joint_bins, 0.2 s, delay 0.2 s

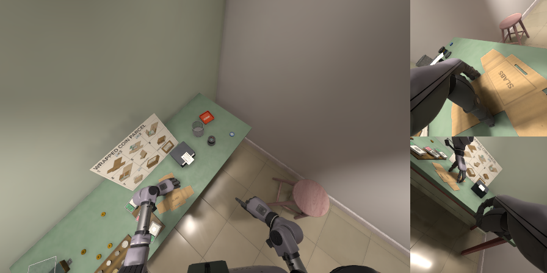R joints -55 14 129 44 -38 -59, 161 -224 1021, 16 4 -99, 70 70 15, 0, tips 33 78 94, 26 110 121, 5 40 64, -11 38 58, -27 36 55. L joints -14 6 86 47 -60 -82, 290 209 870, 2 -2 -100, -43 90 -3, 96, tips 15 11 123, 25 -100 126, 5 -101 125, -15 -96 122, -37 -91 108. Torso joints 744. Base. Camera 219 -5 1834, 40 -4 -91, -9 -100 0

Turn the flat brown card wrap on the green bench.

128 128 128 128 128 128 0 128 128 128 128 128 128 128 128 128 128 128 128 128 128 128 136 123 122 121 109 106 215 128 131 128 128 127 128 128 127 128 128 128 128 128 128 128 128 128 128 128
